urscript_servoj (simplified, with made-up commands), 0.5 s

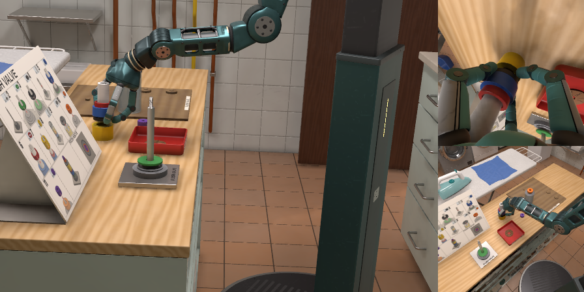R joints -35 11 74 -26 -34 -123, 487 280 54, 19 34 -92, -98 3 -20, 43, tips 0 -35 152, 17 10 148, -31 18 152. Torso joints 786. Base. Camera -610 1795 618, 43 -84 -32, -88 -46 4
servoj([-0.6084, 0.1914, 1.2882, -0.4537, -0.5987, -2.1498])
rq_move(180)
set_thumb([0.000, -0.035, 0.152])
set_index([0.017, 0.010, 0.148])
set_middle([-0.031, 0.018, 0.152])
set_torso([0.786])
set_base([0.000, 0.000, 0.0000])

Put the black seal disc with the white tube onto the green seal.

servoj([-0.6786, 0.1316, 1.5704, -0.3383, -0.7982, -2.2995])
rq_move(206)
set_thumb([0.000, -0.023, 0.149])
set_index([0.016, 0.009, 0.148])
set_middle([-0.017, 0.009, 0.147])
set_base([0.000, 0.000, -0.0004])
